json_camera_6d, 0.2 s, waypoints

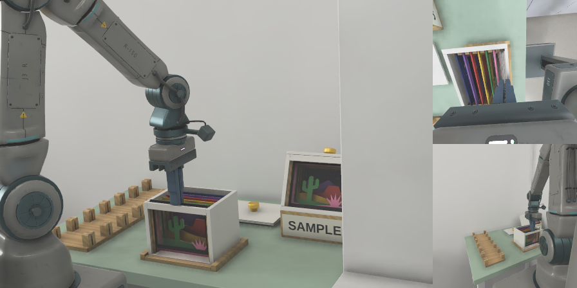R -82 112 1348, 7 97 23, -46 24 -86, 2. Base. Camera 1420, -7 -97 -23
{"arm": {"position": [-0.082, 0.112, 1.348], "rotation": [0.887, 0.048, -0.460, -0.457, 0.238, -0.857], "gripper": 0.002}, "base": [0.000, 0.000, 0.000]}

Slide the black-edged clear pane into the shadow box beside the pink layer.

{"arm": {"position": [-0.082, 0.112, 1.348], "rotation": [0.886, 0.048, -0.461, -0.458, 0.239, -0.856], "gripper": 0.017}, "base": [0.000, 0.000, 0.000]}
